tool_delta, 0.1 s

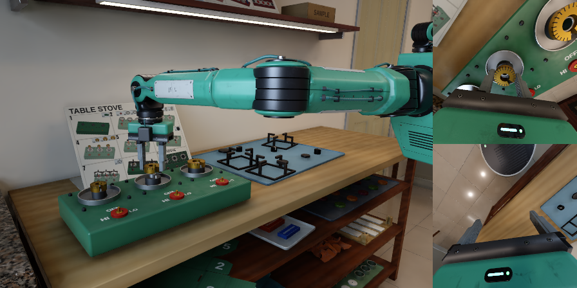R 775 86 1220, 1 100 0, -100 1 -8, 110. L -173 266 811, 0 100 -2, 98 0 -21, 45. Base. Camera 381, 0 24 97, 100 0 0

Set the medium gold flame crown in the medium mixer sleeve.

R500500500500500500500 L499500503500502499490 B500500500
